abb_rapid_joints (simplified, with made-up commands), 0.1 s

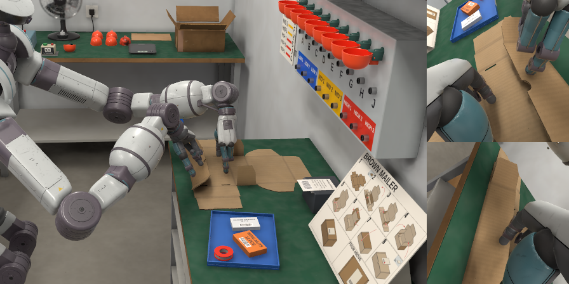R joints 74 32 -45 111 40 -78 -27, 760 -70 58, 43 -28 -86, 36 92 -12, 61, tips 22 2 153, 23 113 154, 9 55 93. L joints 88 12 -36 64 63 -91 -54, 871 29 29, -1 12 -99, -9 99 12, 60, tips 22 -3 154, 21 -113 155, 9 -54 93. Torso joints 383. Base. Camera 543 -1820 952, 14 90 -41, 99 -14 4
T_ROB_R: MoveAbsJ [74.5,31.6,-44.6,111.2,40.2,-77.9,-26.7], v10, fine, tool0;
T_ROB_R: g_MoveTo 61.0;
T_ROB_R: Set_thumb [21.7,2.5,153.4];
T_ROB_R: Set_index [22.8,113.3,154.4];
T_ROB_R: Set_middle [8.7,54.6,92.8];
T_ROB_L: MoveAbsJ [87.9,11.7,-35.9,63.6,62.7,-91.2,-54.0], v10, fine, tool0;
T_ROB_L: g_MoveTo 60.4;
T_ROB_L: Set_thumb [21.9,-3.0,153.5];
T_ROB_L: Set_index [21.3,-113.2,154.8];
T_ROB_L: Set_middle [8.5,-54.4,92.6];
Set_torso [383.3];
Set_base [0.0,0.0,0.0];

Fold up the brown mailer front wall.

T_ROB_R: MoveAbsJ [75.6,30.8,-45.7,109.3,39.6,-79.6,-26.9], v80, fine, tool0;
T_ROB_R: g_MoveTo 64.1;
T_ROB_R: Set_thumb [21.7,2.4,153.4];
T_ROB_R: Set_index [23.8,119.3,154.4];
T_ROB_R: Set_middle [8.7,54.6,93.1];
T_ROB_L: MoveAbsJ [88.3,11.1,-37.0,61.9,62.0,-91.5,-54.6], v80, fine, tool0;
T_ROB_L: g_MoveTo 63.3;
T_ROB_L: Set_thumb [21.8,-3.3,153.3];
T_ROB_L: Set_index [24.0,-119.9,154.0];
T_ROB_L: Set_middle [8.5,-54.4,92.5];
Set_torso [382.5];
